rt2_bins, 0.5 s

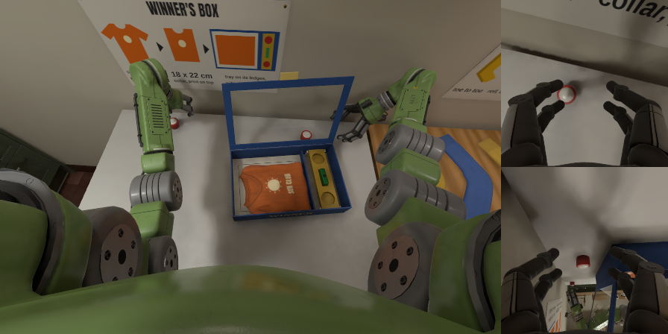R 593 -302 62, -13 63 -76, -99 -16 4, 75, tips 18 -45 146, 18 45 146, -18 46 147, -18 -46 146. L 618 320 82, 36 8 -93, 20 -98 0, 64, tips 18 40 147, 18 -40 146, -18 -40 147, -18 40 147. Base. Camera 97 3 695, 44 3 -90, 7 -100 0

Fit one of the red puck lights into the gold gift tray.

0 128 128 118 128 128 128 104 128 128 128 128 128 128 128 128 128 128 128 128 128 127 117 128 128 128 124 128 128 128 128 128 128 128 128 128 128 128 128 128 128 128
